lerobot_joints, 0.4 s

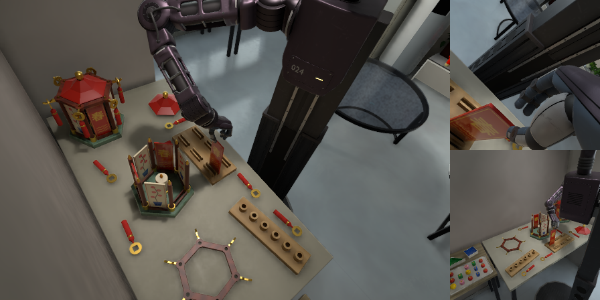R joints 67 63 -115 121 98 -59 -116, 226 -180 215, 6 16 -98, -94 33 -1, 22, tips 13 22 104, 20 56 106, 5 56 106, -9 33 56, -18 33 50. Torso joints 882. Base. Camera 764 79 910, -57 -24 -78, -53 84 12
{"j1.pos": 67.4, "j2.pos": 62.8, "j3.pos": -114.6, "j4.pos": 121.3, "j5.pos": 98.0, "j6.pos": -58.6, "j7.pos": -116.3, "grip.pos": 27, "thumb_x.pos": 12.7, "thumb_y.pos": 22.0, "thumb_z.pos": 104.4, "index_x.pos": 19.9, "index_y.pos": 56.3, "index_z.pos": 105.5, "middle_x.pos": 5.1, "middle_y.pos": 56.4, "middle_z.pos": 105.6, "ring_x.pos": -8.6, "ring_y.pos": 33.3, "ring_z.pos": 55.6, "little_x.pos": -17.6, "little_y.pos": 33.1, "little_z.pos": 50.1, "t1.pos": 881.8, "forward.pos": 0.0, "left.pos": 0.0, "turn_left.pos": 0.0}

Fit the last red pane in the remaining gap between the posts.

{"j1.pos": 66.4, "j2.pos": 62.1, "j3.pos": -114.7, "j4.pos": 119.8, "j5.pos": 97.8, "j6.pos": -57.9, "j7.pos": -117.2, "grip.pos": 27, "thumb_x.pos": 12.9, "thumb_y.pos": 22.5, "thumb_z.pos": 104.4, "index_x.pos": 19.9, "index_y.pos": 56.3, "index_z.pos": 105.5, "middle_x.pos": 5.1, "middle_y.pos": 56.4, "middle_z.pos": 105.6, "ring_x.pos": -8.6, "ring_y.pos": 33.3, "ring_z.pos": 55.5, "little_x.pos": -17.3, "little_y.pos": 33.1, "little_z.pos": 50.3, "t1.pos": 881.7, "forward.pos": 0.0, "left.pos": 0.1, "turn_left.pos": 0.0}
